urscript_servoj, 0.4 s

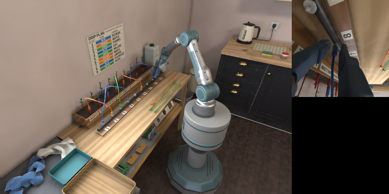R joints 50 37 95 33 56 -108, 487 -363 74, 31 33 -89, -62 78 8, 24. Torso joints 92. Base. Camera 170 1177 1001, 21 -78 -60, -97 -25 -1
servoj([0.8649, 0.6477, 1.6545, 0.5749, 0.9771, -1.8783])
rq_move(186)
set_torso([0.092])
set_base([0.000, 0.000, 0.0000])

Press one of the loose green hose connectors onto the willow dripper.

servoj([0.8452, 0.5543, 1.7349, 0.3190, 0.9064, -1.7918])
